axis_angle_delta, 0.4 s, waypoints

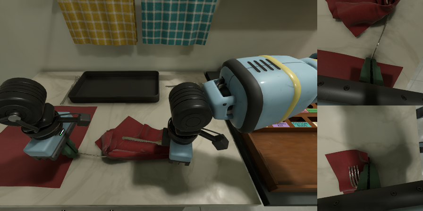R 406 -51 817, 0 2 -100, -99 13 0, 2. L 414 258 822, 0 -1 -100, -100 2 0, 2. Base. Head 0 45. Camera 227 0 1206, 71 0 -71, 0 -100 0

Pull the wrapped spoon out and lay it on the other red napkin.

right position: 0.0 -0.4 -0.1; rotation: -0.98 0.06 -0.19 0.8; gripper: 0.4
left position: 0.0 1.1 0.0; rotation: 0.99 0.13 0.03 0.8; gripper: 0.4
base: 0.0 0.0 0.0
